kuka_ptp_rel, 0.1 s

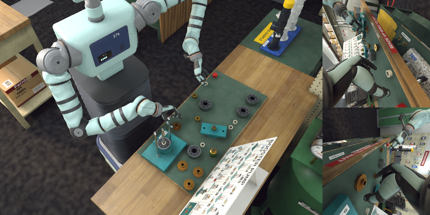R joints 32 17 -54 106 41 -61 -30, 406 84 55, 66 13 -74, -20 98 0, 35, tips 12 7 105, 13 72 106, 5 37 63. L joints 17 99 -74 132 -36 -42 80, 313 380 51, 55 38 -75, -57 82 -1, 41, tips 13 -2 105, 13 -76 105, 5 -36 62. Torso joints 301. Base. Camera 949 -385 1144, -48 35 -80, 64 76 -5

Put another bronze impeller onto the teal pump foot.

R: GRIP(34.7)
L: PTP_REL {A1 0.06, A2 -0.09, A3 0.02, A4 0.02, A5 0.23, A6 -0.03, A7 -0.21}
L: GRIP(41.6)
